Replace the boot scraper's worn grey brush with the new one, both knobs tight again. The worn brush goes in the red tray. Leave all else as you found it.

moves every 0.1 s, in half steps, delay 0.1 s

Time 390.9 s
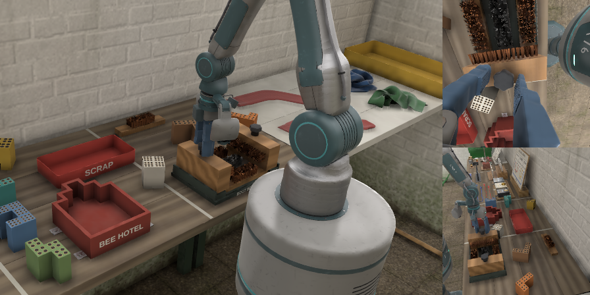C529 R506678571501600500523500403048e541530539

R478498501500620502500
R481498508500620502500
R483498512500622500500
R486498516500622500500
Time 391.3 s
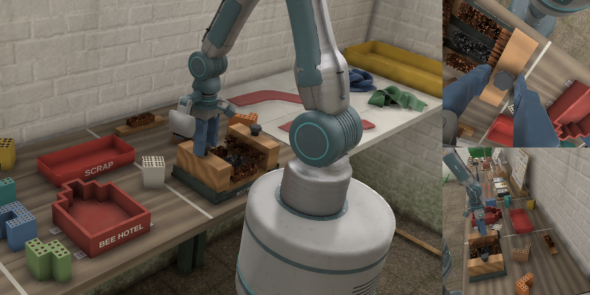C529 R501678572500600500438500421048e539531539

R490498518500622500500
R493496522500620500500
R500498523502620501500
R505498523502620500500
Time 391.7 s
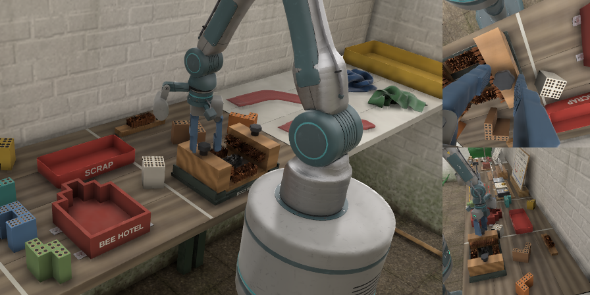C529 R499678576500600499400500499048e537532542

R510498519502620500500
R516498516500620500500
R521498508500622500500
R520498503501594499477
